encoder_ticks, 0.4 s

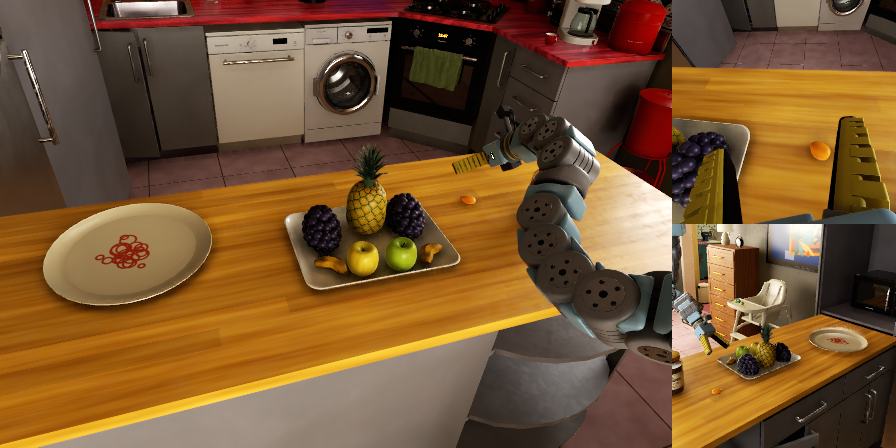R joints 12 10 -30 23 -19 -30 125, 781 269 172, 56 54 -63, 76 -64 12, 92. Torso joints 383. Base. Camera -323 352 738, 78 18 -60, 26 -97 4
2189,2164,1709,2309,1829,1712,3465,92,383,0,0,2048

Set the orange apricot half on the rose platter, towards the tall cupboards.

2236,2137,1708,2292,1832,1776,3558,92,383,0,0,2048
